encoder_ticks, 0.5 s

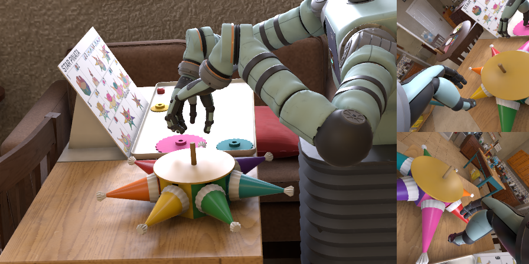R joints 64 34 -48 110 82 -90 47, 463 13 125, 1 -1 -100, 56 83 0, 49, tips 12 9 105, 18 70 105, 3 70 105. L joints 30 80 -1 135 104 -99 71, 413 281 223, 0 0 -100, -97 25 0, 36, tips 13 -15 105, 18 -64 105, 3 -64 105. Torso joints 235. Base. Camera 297 1504 716, 8 -92 -38, -100 -6 -7
2777,2434,1503,3303,2987,1023,2580,49,12,9,105,18,70,105,3,70,105,2393,2956,2041,3584,3236,923,2851,36,13,-15,105,18,-64,105,3,-64,105,235,0,0,2048

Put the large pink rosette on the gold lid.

2638,2577,1604,3278,3109,1112,2245,49,12,9,105,18,71,105,4,70,105,2394,2956,2039,3583,3236,923,2851,36,13,-14,105,18,-64,105,4,-63,105,235,0,0,2048
